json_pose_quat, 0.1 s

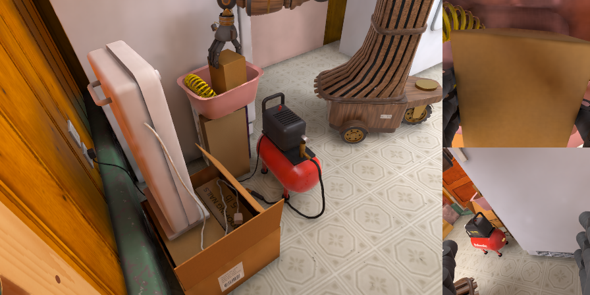R 535 -356 679, 33 91 -24, 83 -40 -39, 126, tips 0 -75 145, 23 74 147, 0 74 147, -23 74 147. L 616 421 607, 11 10 -99, -68 -72 -14, 105, tips 0 63 146, 23 -60 147, 0 -60 147, -23 -60 147. Camera 323 1490 1099, 25 -71 -66, -97 -23 -13
{"right": {"position": [0.535, -0.356, 0.679], "rotation": [0.449, -0.723, -0.311, -0.422], "gripper": 0.126, "thumb": [0.000, -0.075, 0.145], "index": [0.023, 0.074, 0.147], "middle": [0.000, 0.074, 0.147], "ring": [-0.023, 0.074, 0.147]}, "left": {"position": [0.616, 0.421, 0.607], "rotation": [0.065, -0.926, 0.371, -0.033], "gripper": 0.105, "thumb": [0.000, 0.063, 0.146], "index": [0.023, -0.060, 0.147], "middle": [0.000, -0.060, 0.147], "ring": [-0.023, -0.060, 0.147]}}

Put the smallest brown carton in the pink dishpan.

{"left": {"position": [0.615, 0.421, 0.606], "gripper": 0.089, "thumb": [0.000, 0.058, 0.147], "index": [0.023, -0.057, 0.148], "middle": [0.000, -0.056, 0.147], "ring": [-0.023, -0.056, 0.148]}}
